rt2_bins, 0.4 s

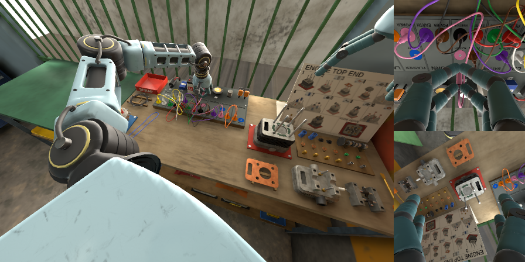R 548 -25 1226, 0 0 -100, 0 100 0, 112, tips 19 -66 131, 19 66 131, -19 66 131, -19 -66 131. L 551 416 949, 25 12 -96, -43 90 0, 0, tips 18 6 130, 19 -6 130, -19 -9 132, -19 9 132. Base. Head 43 54. Camera 108 52 1398, 43 40 -81, 68 -74 0

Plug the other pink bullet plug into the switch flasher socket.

0 128 128 128 128 128 128 0 128 128 128 128 128 128 128 128 128 128 128 128 125 128 104 130 127 128 255 128 128 128 128 128 128 128 128 128 128 128 128 128 128 128 128 128
